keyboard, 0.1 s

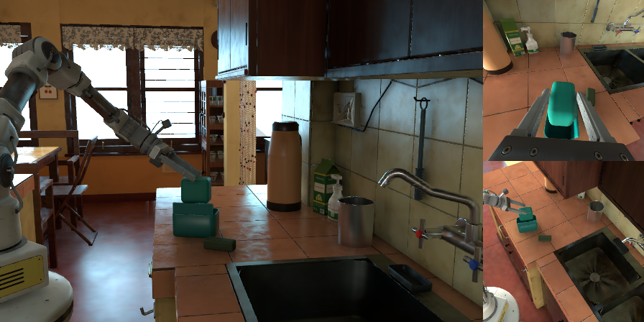R -139 254 1350, 83 55 -12, -15 -1 -99, 54. Camera 599, 0 15 99, 100 0 0

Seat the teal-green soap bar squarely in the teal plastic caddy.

> d1 f15 w3 x10
